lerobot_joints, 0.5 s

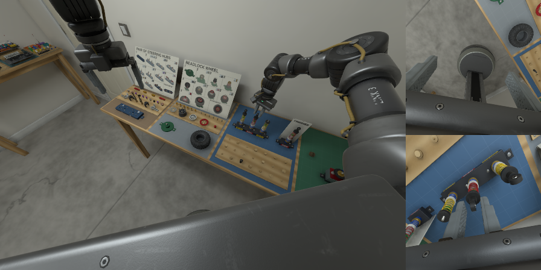R joints 99 36 -135 67 -55 21 -173, 605 -439 160, 0 0 -100, 88 48 0, 24. L joints 129 16 -117 88 -78 38 157, 550 168 460, 0 0 -100, 0 -100 0, 110. Torso joints 908. Base. Camera 121 -15 728, 57 -11 -81, -20 -98 0
{"right_j1.pos": 98.6, "right_j2.pos": 35.9, "right_j3.pos": -134.5, "right_j4.pos": 67.3, "right_j5.pos": -54.9, "right_j6.pos": 20.8, "right_j7.pos": -173.5, "right_grip.pos": 22, "left_j1.pos": 128.9, "left_j2.pos": 16.0, "left_j3.pos": -116.6, "left_j4.pos": 87.9, "left_j5.pos": -77.5, "left_j6.pos": 37.7, "left_j7.pos": 157.2, "left_grip.pos": 100, "t1.pos": 908.5, "forward.pos": 0.0, "left.pos": 0.0, "turn_left.pos": 0.0}

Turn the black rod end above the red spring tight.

{"right_j1.pos": 98.8, "right_j2.pos": 35.4, "right_j3.pos": -135.7, "right_j4.pos": 67.0, "right_j5.pos": -54.0, "right_j6.pos": 21.6, "right_j7.pos": -166.2, "right_grip.pos": 0, "left_j1.pos": 128.8, "left_j2.pos": 16.0, "left_j3.pos": -116.6, "left_j4.pos": 87.9, "left_j5.pos": -77.5, "left_j6.pos": 37.7, "left_j7.pos": 157.2, "left_grip.pos": 100, "t1.pos": 908.9, "forward.pos": 0.0, "left.pos": 0.0, "turn_left.pos": 0.0}
